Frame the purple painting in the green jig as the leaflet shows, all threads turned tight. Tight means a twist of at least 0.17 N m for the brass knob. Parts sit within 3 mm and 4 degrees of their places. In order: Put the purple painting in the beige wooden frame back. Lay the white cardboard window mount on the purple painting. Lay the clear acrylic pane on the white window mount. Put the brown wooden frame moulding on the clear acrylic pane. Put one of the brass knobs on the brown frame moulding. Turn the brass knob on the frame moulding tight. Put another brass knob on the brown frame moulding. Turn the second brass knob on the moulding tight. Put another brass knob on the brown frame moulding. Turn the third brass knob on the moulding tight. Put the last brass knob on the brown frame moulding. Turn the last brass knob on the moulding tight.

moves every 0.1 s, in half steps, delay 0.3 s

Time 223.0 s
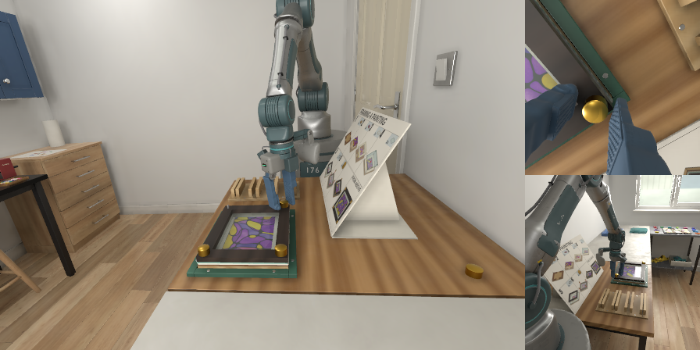C519 R513579414506600506571491570037e530444471

R482498504501380502500
R484498498500380502500
R484498495500380502500
R488498490499380502500
R494496487501388503491
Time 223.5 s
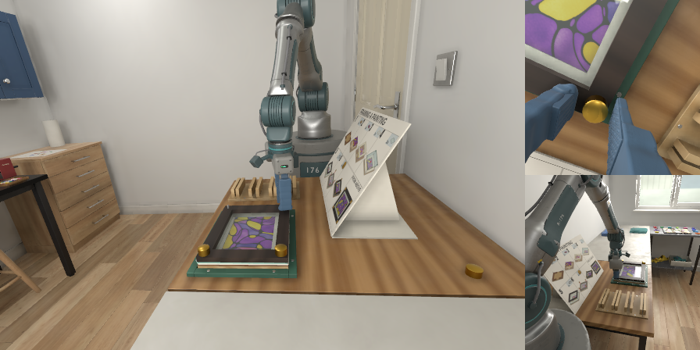C519 R508579415498600508471491595037e531444471

R500498492500430503500
R504498495500474500462
hold
hold
R503496501
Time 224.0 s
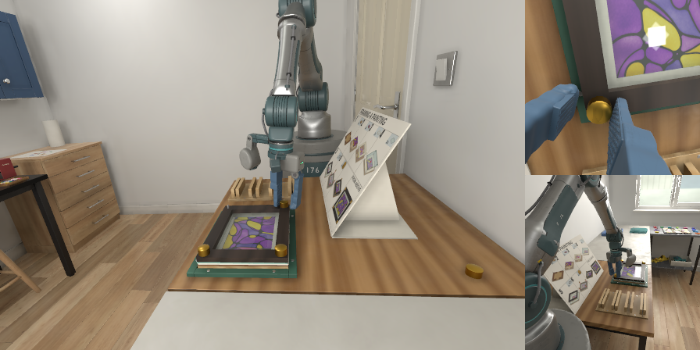C519 R507579413493600505413491549024e531444471

hold
hold
R505496504498548501500
R509496508497596499500
R512496509499620498500
R513496506499620499500
